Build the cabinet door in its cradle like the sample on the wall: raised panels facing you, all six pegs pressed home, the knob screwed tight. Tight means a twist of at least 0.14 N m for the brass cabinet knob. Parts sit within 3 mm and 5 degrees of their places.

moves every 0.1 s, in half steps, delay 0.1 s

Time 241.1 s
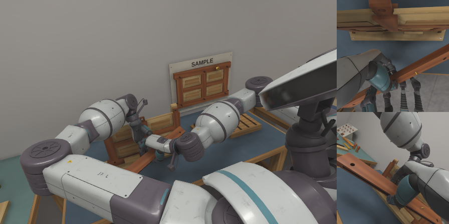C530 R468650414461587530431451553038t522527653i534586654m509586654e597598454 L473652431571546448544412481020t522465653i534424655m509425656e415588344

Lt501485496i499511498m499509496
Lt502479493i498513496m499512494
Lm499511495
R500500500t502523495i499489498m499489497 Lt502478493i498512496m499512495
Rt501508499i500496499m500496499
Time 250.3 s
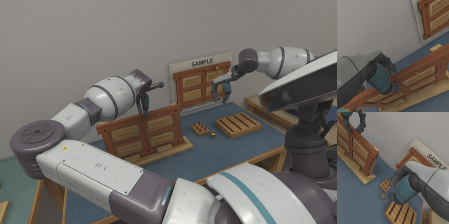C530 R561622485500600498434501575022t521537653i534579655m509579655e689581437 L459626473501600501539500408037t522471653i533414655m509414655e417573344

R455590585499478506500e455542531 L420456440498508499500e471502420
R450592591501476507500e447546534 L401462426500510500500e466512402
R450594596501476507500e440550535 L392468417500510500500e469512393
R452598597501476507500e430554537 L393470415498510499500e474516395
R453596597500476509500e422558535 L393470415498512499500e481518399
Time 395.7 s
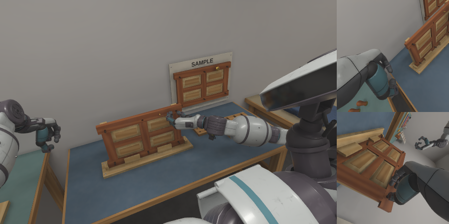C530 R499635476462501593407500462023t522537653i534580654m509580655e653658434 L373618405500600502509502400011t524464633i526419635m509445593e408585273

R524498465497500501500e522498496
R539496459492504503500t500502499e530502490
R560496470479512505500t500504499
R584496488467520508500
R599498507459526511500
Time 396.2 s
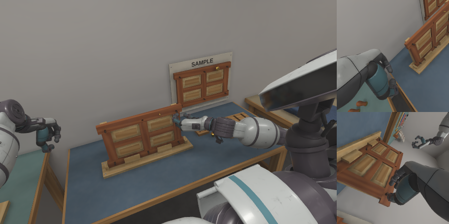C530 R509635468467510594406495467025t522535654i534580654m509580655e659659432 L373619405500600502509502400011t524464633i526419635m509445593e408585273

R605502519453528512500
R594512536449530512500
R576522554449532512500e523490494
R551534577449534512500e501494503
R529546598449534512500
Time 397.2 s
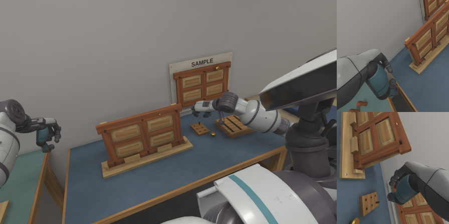C530 R538655505502581558410476537024t522535654i534580654m509580655e662658431 L373619405500600501509501400011t524464633i526419635m509445593e408585273

R510560619451530513500
R511560613453530512500
R510558601459526511500
R508560578467520508500
R506560555479514505500
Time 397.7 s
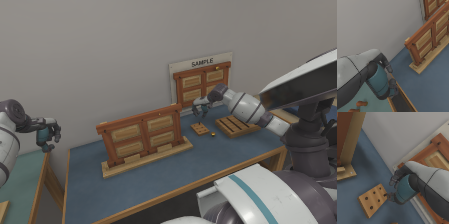C530 R540671531502598519425489566024t522535654i534580654m509580655e644656438 L373619406500600501509501400011t524464633i526419635m509445593e408585273

R504556533492508503500e483502503
R503546517
R501530507500500500500
R501516503500500500500
hold
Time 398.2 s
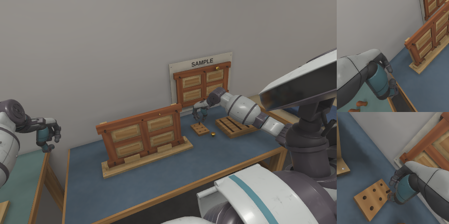C530 R541682537501599511429494570024t522535654i534580654m509580655e639657439 L373619405500600501509502400011t524464633i526419635m509445593e408585273

hold
hold
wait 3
R498518504
R497536505
R497546505
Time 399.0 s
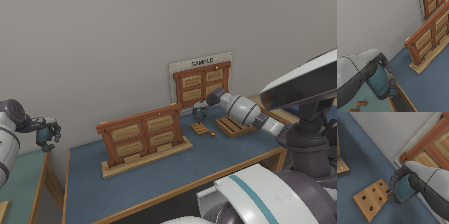C530 R541684538501599512429493570024t522535654i534580654m509580655e639657438 L373619405500600502509502400011t524464633i526419635m509445593e408585273

R501538507
R501522503
hold
hold
hold
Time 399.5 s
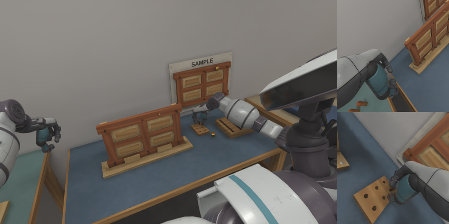C530 R540690539501599511429493570024t521536654i534580654m509580655e638659437 L373619405500600502509502400011t524464633i526419635m509445593e408585273

hold
Rt500504500i500497500m500496500
Rt500506500i500496500m500495500
Ri500496500m500495500
Rt500506500i500495500m500495500
Rt500506500i500495500m500495500
R500502500t500506500i500495500m500495500
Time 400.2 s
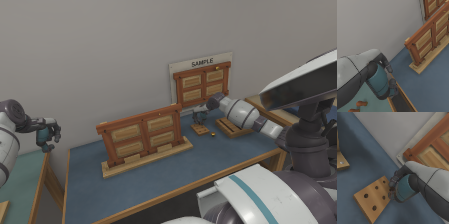C530 R540691539501599512429493570013t521542654i534575655m509574655e638659437 L373619405500600501509502400011t524464633i526419635m509445593e408585273

Rt500506500i500495500m500495500
Rt500506499i500495500m500495500
R500488500t500505499i500495500m500495500
R502462501i499499499m500499499
R500438496t501505499i499498499m500499499
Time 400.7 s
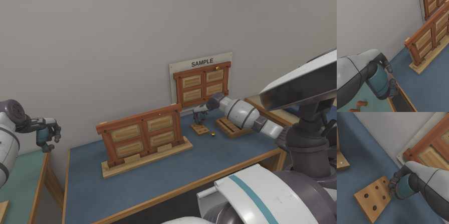C530 R540690539502599511429493570000t521549654i534569655m509567655e638659437 L373619405500600501509502400011t524464633i526419635m509445593e408585273

R495428488505496498500
R484422479513492497500m500498499
R473408469524486496500
R463396457532482494500
R460388451536480491500
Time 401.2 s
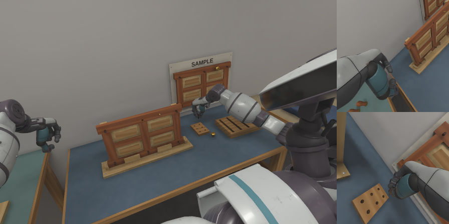C530 R538671535502598521425488565000t521550654i534569655m509566654e640655439 L373619405500600501509502400011t524464633i526419635m509445593e408585273

R458384450536478491500e511472514
R458382450535478493500e507468517
R458382450537478494500e503468517
R456386449537478494500e496468518
R452390444538478492500e491468518
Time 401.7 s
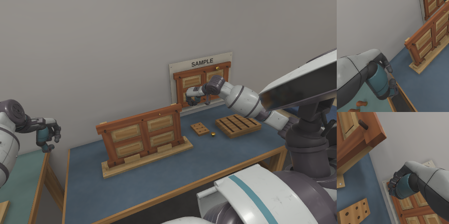C530 R527641523501585552413475543000t521550654i534569655m509566654e642649443 L373619405500600501509501400011t524464633i526419635m509445593e408585273

R446398437540478491500
R436416427542476492500
R426436416542476492500
R417460407540476491500
R412480402540478491500
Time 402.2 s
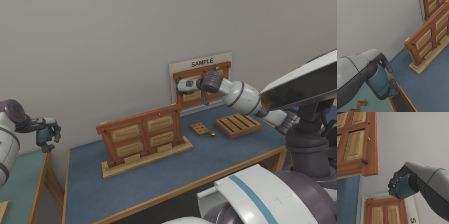C530 R512616507493561579405471514000t521550654i534569655m509566654e638643446 L373619405500600501509501400011t524464633i526419635m509445593e408585273

R411496402539478493500
R410504399538478492500e456518494
R410506399538478492500e453516495
R411506402538478492500e452514494
R411514402538476492500e451520491
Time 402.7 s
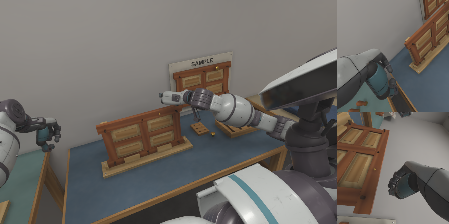C530 R489613482480532593403478486000t521550654i534569655m509566654e626647445 L373618405500600501509502400011t524464633i526419635m509445593e408585273

R413520405539476493500e453518490
R423544412538478492500
R438568427535478493500
R454582448530480493500
R469580469525484495500
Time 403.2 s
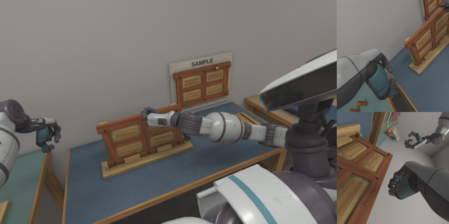C530 R467620458462502593408493462000t521550654i534569655m509566654e616654441 L373619405500600501509501400011t524464633i526419635m509445593e408585273

R479562489515488496500
R485548508508492497500
R491526513
R496514509
hold
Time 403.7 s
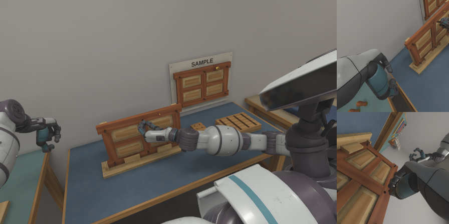C530 R461634455454491588411501454000t521550654i534569655m509566654e618661437 L373619405500600502509502400011t524464633i526419635m509445593e408585273

hold
hold
hold
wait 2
R497500505494504499500
R495500511488506496500
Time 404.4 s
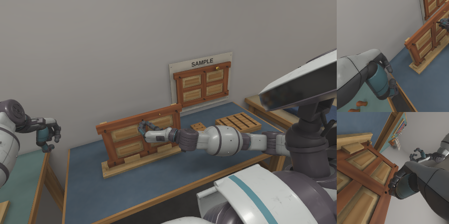C530 R461635455454492588411501454000t521550654i534569655m509566654e618661437 L373619405500600501509502400011t524464633i526419635m509445593e408585273

R492498512487508496500
R492498512487508494500e480476513
R493498514491506496500e486480511
R495498515e492486507
R495504515
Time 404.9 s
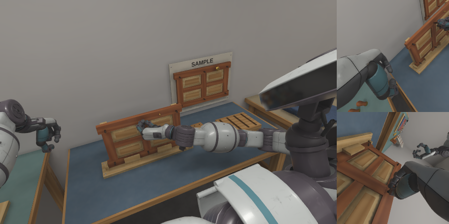C530 R460635459459502591409500459000t521550654i534569655m509566654e613657439 L373618405500600502509502400011t524464633i526419635m509445593e408585273

R493498514
R492498516
R495500515
R497500510
hold
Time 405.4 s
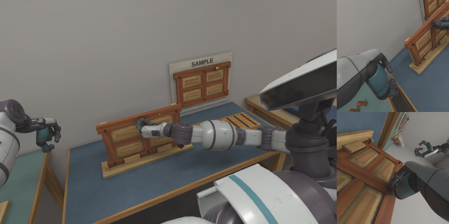C530 R458635462459502591409500459000t521550654i534569655m509566654e612656440 L373619405500600501509502400011t524464633i526419635m509445593e408585273

hold
R500500500
hold
Rt500500499i499499499m500502500
Rt500493500i500504500m500507501
Rt500489500i500508500m500511501
Rt500490500i500508500m500510500
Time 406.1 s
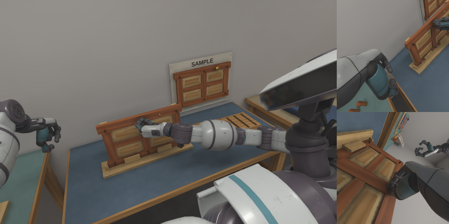C530 R458635463459502591409500459000t521549653i534571655m509568654e612656440 L373619405500600501509502400011t524464633i526419635m509445593e408585273

Rt500494500i500505500
Rm500502500
hold
R501500498
R506500483
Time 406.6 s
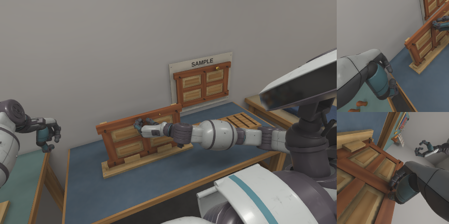C530 R458635463459502591409500459019t521539653i534578655m509578654e612656440 L373619405500600501509502400011t524464633i526419635m509445593e408585273

R510500467
R496498458500502500500
R479498462501504503500
R472500479
R479502496500502500500
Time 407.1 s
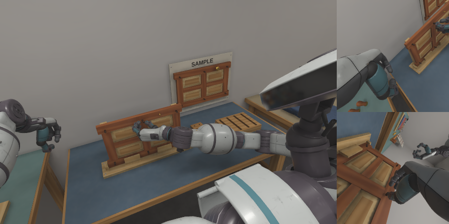C530 R457635455460502592408499460019t521539653i534578655m509578655e609659437 L373618405500600501509502400011t524464633i526419635m509445593e408585273

R491500504
R496500503
R500500500
hold
hold
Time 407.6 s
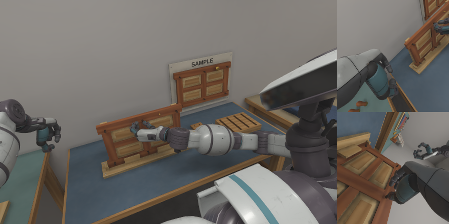C530 R455635455461502592408500461019t521539653i534578655m509578655e606659437 L373619406500600501509502400011t524464633i526419635m509445593e408585273

hold
R497504505
R495506511
R494504517
R495502520
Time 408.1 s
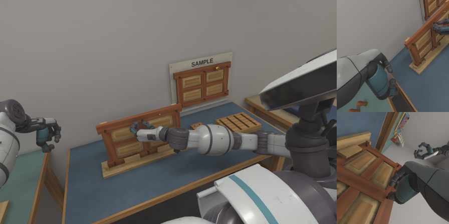C530 R454635457461502592408500461019t521539653i534578655m509578655e606659437 L373619405500600501509502400011t524464633i526419635m509445593e408585273

R493500523
R491502527e498486508
R490502529
hold
hold
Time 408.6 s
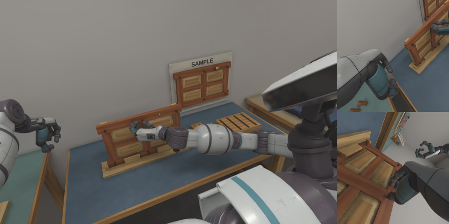C530 R454635458462502592408499462020t522538653i534578655m509578655e606659437 L373618404499600502509502400011t524464633i526419635m509445593e408585273

Lt501501502i500498503m500500501
Lt501509511i499488513m499499514
Lt501523519i501471519m498487538
Lt501536517i506460514m499452555
Lt498537507i506467504m501429543
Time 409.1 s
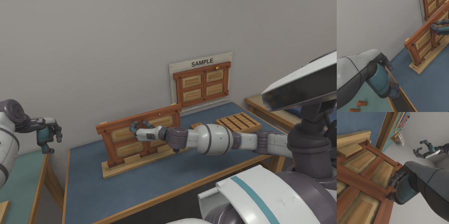C530 R454635458462502593407499462020t522538653i534578655m509578655e605659437 L373618405499600502509502400043t525481649i526396653m507439623e408585273

Li507483499m502449520
Lt497511499i504495499m502472502
Rt499500501 Lt498505499i502499500m501488500
hold
Lm500496500
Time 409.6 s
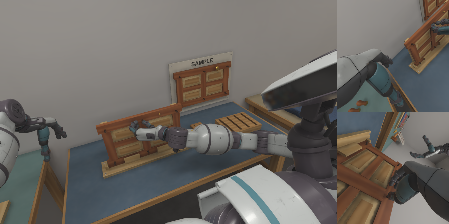C530 R453635458462502593407499462020t522538653i534578655m509578655e605659437 L373618405499600502509502400119t522513652i534371654m509372655e408585273

Rt499501500
Lt500493501i500504500m500503499
Lt500489501i500507500m500507499
Lt500489501i500509500m500509500
Rt498501500 Lt500490500i500507499m500510501
Lt500490500i500507499m500511500
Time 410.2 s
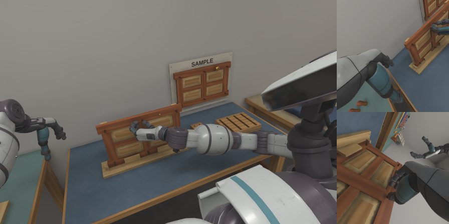C530 R454635458462502593407499462019t522538653i534578655m509578655e605659437 L373618405499600502509502400104t522503653i533381655m509377654e408585273

Lt500489500i500508500m500511500
Lt500489500i500510500m500511500
R493502528 Lt500489500i500510500m500511500
Lt500490500i500511500m500511500
Lt500490500i500510500m500511500
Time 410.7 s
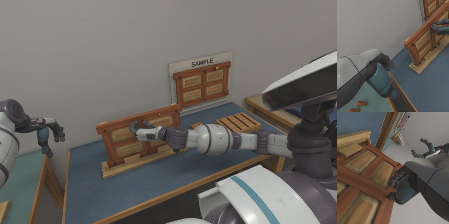C530 R454635458462502593407499462019t521538653i534578655m509578655e605659437 L373618405499600502509502400072t522487653i533395655m509394654e408585273

Rt499500501 Lt500491500i500511500m500510500
Lt500502500i500501500m500501500
Lt500493499i500505499m500504499
Lt500501500i500502500m500501500
Lt500497500i500505500m500505500
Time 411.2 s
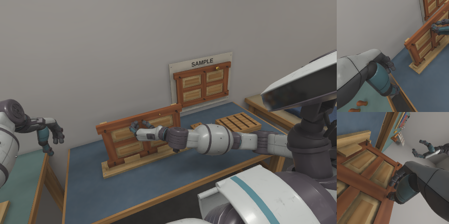C530 R454635458462502593407499462019t521539653i534578655m509578655e606659437 L373618405499600502509502400052t522478653i533406655m509405654e408585273

Lt500495500m500502500
Lt501479496i499510498m500509498
Lt500499500i501500500m500501500
R494502521 L513506506499498497500
R498500508 L541506507500494496500i501496501
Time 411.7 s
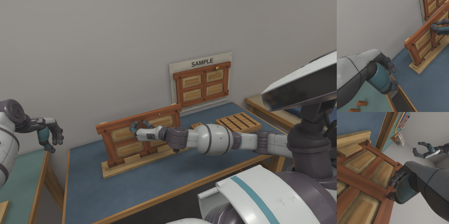C530 R454635458462502592407499462019t521539653i534578655m509578655e606659437 L373618405499600502509502400029t522464651i533415654m509413653e408585273

R504498493 L573506505500488496500
R509496478t499499500 L601502504501484494500
R523492467499500502500 L623500501504480493500
R541488462492504503500 L634498500504480491500
R564480476482510504500t501500500e526510497 L638500502504478491500
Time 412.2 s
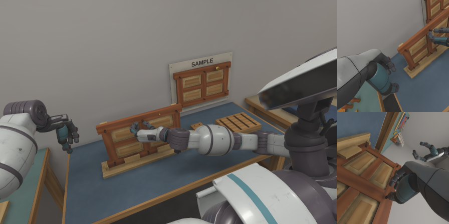C530 R456635454462502592408499462020t521538654i534578655m509578655e607660436 L394619406504600503520502402042t521473653i534411655m509410654e409588268

R586468498472518506500e533506501 L637500504503478490500
R605464514462524508500e538506501 L636502506503480490500
R617458521457528510500e538506501 L639500505503480490500
R623454522456530512500e535502502 L639502505501482494500
R623452522454530511500e532498503 L638502506499486497500
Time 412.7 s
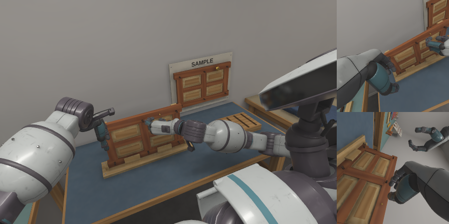C530 R479628453475524594403486478020t521538654i534578655m509578655e616662436 L430619407511599508538503408042t521473653i534411655m509410654e410588267

R625454522454530511500e530494504 L638504511498490504500
R624454524454530511500e526490506 L640506514494494508500
R626456525454530511500e524488510 L640514519492498512500e495430621
R625454527454530511500e521484513 L638522529491502513500e505420646
R626456525454530511500e521482513 L627536541490506515500e517424667
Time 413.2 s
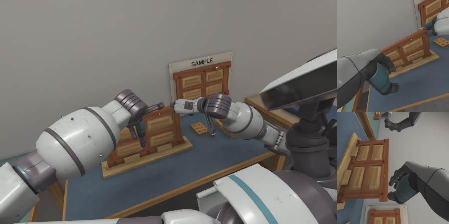C530 R511617458493558581404474510020t521538654i534578655m509578655e625660437 L466621409506600505546502411042t521473653i534411655m509410654e407576288

R628456526454530511500 L614552559490508515500e530440681
R627456528453530510500e544456524 L600568573489508513500e541458682
R626456530453530510500e589418538 L586578583492508512500e550478673
R627454528455530509500e633386538 L575582587492510512500e556494660
R630454527455528509500e659378522 L571584587495510511500e562510649
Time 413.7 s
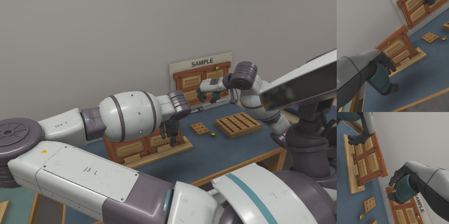C530 R544607464503585552413477543020t521538654i534578655m509578655e637651442 L494635424494600496540499408042t521473653i534411655m509410654e416562333

R630454527454528511500e668376499 L566586587496508512500e567522639
R628456526454528511500e672378479 L558594585497504510500e570534629
R617460525459526511500e657388463 L551598586500502509500e570544615
R601466522463522511500e631408454 L542602586502500510500e569552604
R579474517471516508500e592438459 L537602588503496508500e571558596
